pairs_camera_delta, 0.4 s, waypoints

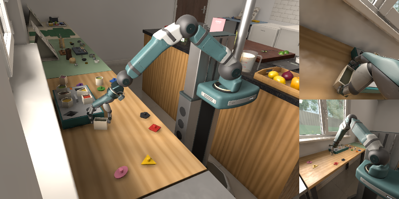R -236 101 1036, -5 94 33, -100 -3 -5, 61, tips 16 7 124, 24 83 126, 7 83 125. Base. Camera 643, 5 -87 -48

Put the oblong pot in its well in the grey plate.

position x=+0 y=-10 z=-5 rotation rx=-0.1 ry=-0.1 rz=-0.1 grip=-18 thumb thumb_x=+0 thumb_y=+16 thumb_z=-1 index index_x=-1 index_y=-6 index_z=-1 middle middle_x=+0 middle_y=-7 middle_z=-1
